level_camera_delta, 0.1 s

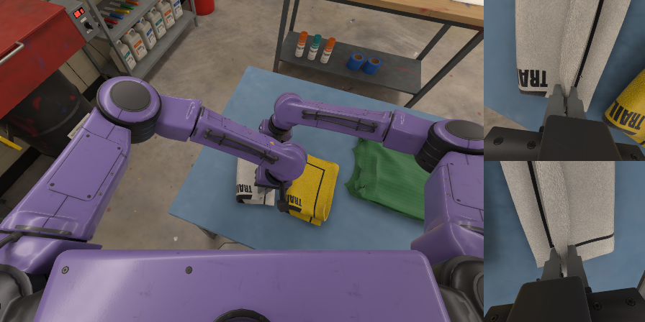R 83 644 383, -21 98 2, -97 -21 9, 12. L 68 641 228, -19 98 2, 98 20 -9, 9. Base. Head 0 63. Camera 1535, 0 89 45, 100 0 0

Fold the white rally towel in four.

R502503500500500500494 L501504499500500500496
